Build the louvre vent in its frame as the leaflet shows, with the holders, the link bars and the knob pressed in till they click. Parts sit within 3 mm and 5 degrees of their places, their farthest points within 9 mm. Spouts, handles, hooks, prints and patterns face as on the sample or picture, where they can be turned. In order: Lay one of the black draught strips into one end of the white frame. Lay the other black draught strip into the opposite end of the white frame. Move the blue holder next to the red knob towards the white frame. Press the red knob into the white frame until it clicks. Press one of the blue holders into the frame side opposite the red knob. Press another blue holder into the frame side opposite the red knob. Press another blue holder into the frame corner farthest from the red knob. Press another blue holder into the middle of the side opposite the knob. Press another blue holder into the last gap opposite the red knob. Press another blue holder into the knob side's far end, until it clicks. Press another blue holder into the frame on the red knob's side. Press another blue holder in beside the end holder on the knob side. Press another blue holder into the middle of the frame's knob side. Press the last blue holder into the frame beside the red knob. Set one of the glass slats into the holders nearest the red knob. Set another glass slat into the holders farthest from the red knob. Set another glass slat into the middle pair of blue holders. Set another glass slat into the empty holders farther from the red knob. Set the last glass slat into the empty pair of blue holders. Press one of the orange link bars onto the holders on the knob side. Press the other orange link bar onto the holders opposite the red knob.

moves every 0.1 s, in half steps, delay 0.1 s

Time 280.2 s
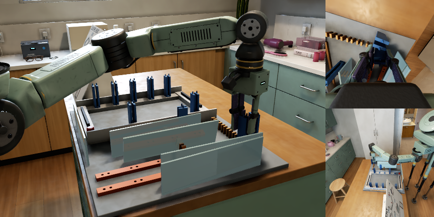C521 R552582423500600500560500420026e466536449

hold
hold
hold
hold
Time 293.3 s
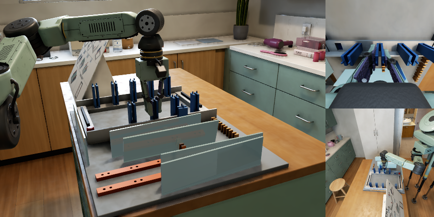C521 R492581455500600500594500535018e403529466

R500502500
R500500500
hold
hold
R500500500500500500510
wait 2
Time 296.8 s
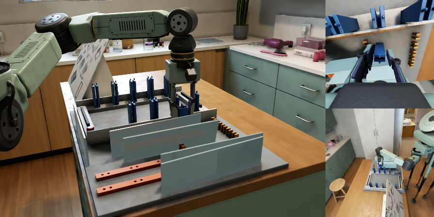C521 R513581443500600500598500522036e425527464

R498504501500500500500
hold
hold
hold
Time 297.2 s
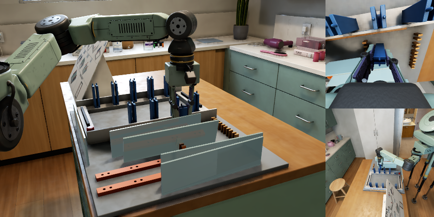C521 R513582443500600500598500522025e425528465

hold
hold
R500496500
R500478500
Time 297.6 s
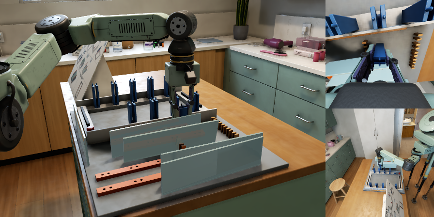C521 R513582443500600500598500522025e425528465

R500456500500502500500
R493426500500506500500
R483404500500514500500
R466404500500526500500
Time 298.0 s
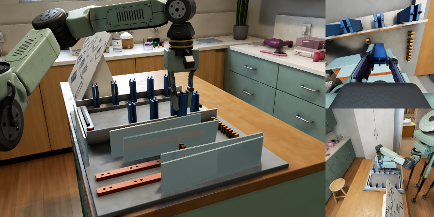C521 R511566443501600500599499516025e424522462

R450416498500538500500
R434442500501552502500
R424468500500560503500
R420486500500564503500
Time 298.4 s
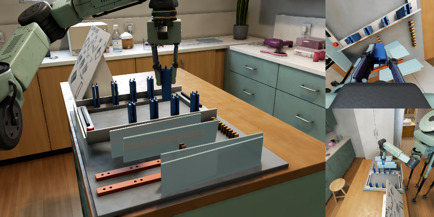C521 R498553443501600500598499481025e414520463

R417496500498566501500e430518505
R415502501498566501500e419506496
R417504500501564502500e416500488
R418508499501564502500e414500482
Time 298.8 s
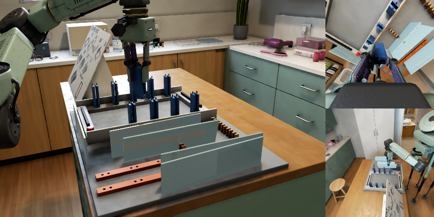C521 R482552443501600500581499441025e401523463

R421514499500562503500e419506481
R428528499498556501500e420512480
R443542499498546501500e434522486
R458558500500534503500e445518485
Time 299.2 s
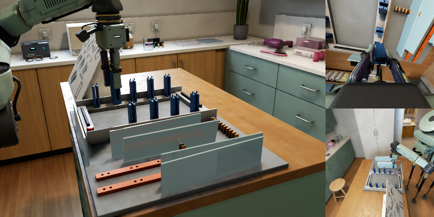C521 R464558442501600500545500411025e380526458

R476566500500520500500e459516487
R488556501500508500500e477516494
R496536501
R500520500
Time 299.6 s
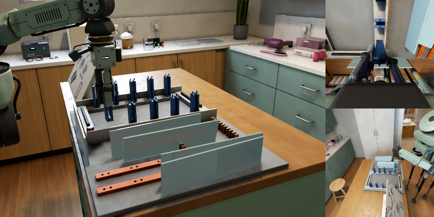C521 R460570442500600500536500407025e374529457

R500506500500500500500
hold
hold
R501508502
R501518502501500502500
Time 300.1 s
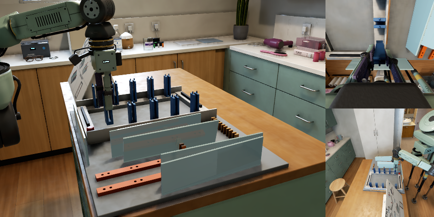C521 R460571443500600500536500407025e374530457

R502524499
R502526499
R500522500
R498518501
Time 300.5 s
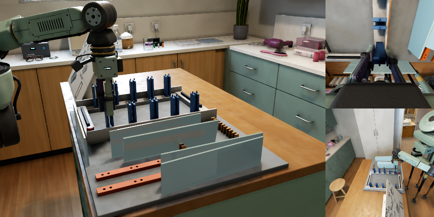C521 R461576442499600500536500407025e374533458

R498516501
R500514500
R500514500
R500516500
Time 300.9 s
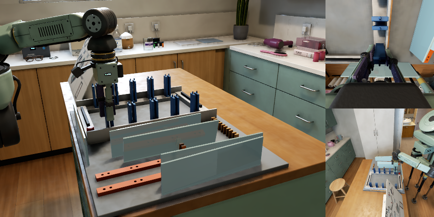C521 R461579443499600500536500407025e373534458

R500520500
R500524500
R500526500
R500528500
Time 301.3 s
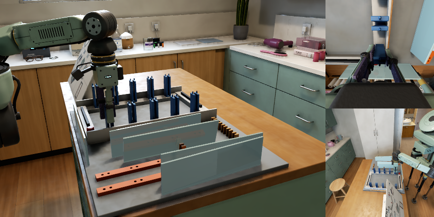C521 R461580443500600501536501407025e373535459

hold
hold
R500520500
R500512500
R500506500
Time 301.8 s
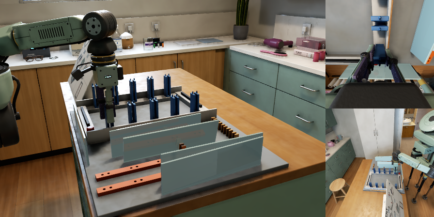C521 R461580443500600501536501407025e373535459

R500502500
hold
hold
R500502500500500500510
hold
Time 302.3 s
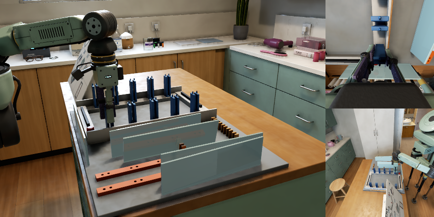C521 R461580443500600501536501407026e373535458

hold
hold
R500492500
R500478500e499484496
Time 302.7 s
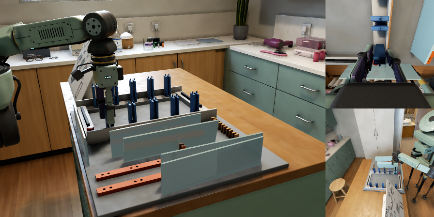C521 R461580443500600500536501407035e373535458

R500468500e501478494
R500464500
R500462500
R500458500
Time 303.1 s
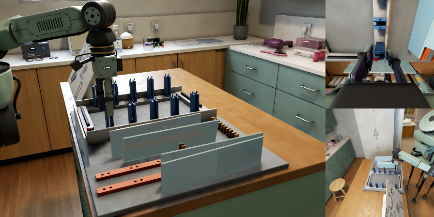C521 R461572443500600501536501407035e374530457

R498454501500496500480
R494448499500488500500
R489450498500476500500e491464480
R482462495498464501500e480462472
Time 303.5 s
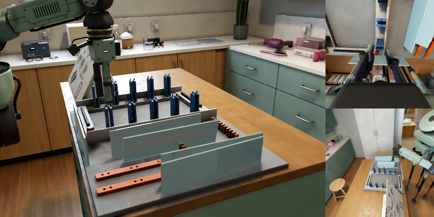C521 R460562442500600501542501409026e374526456

R479476495498454501500e475464468
R475486493500446500500e472480473
R474494491500442500500e474500484
R473498492500438500500e471498479
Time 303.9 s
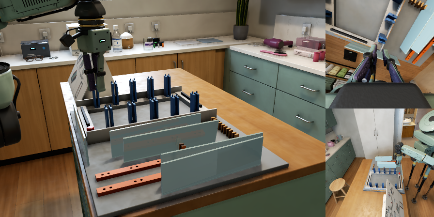C521 R454557441500600500576500435015e368520449

R474500494500440500500e471494476
R473500492500440500500e473502482
R473502492500440500500e473504482
R474502494498440501500e475502481
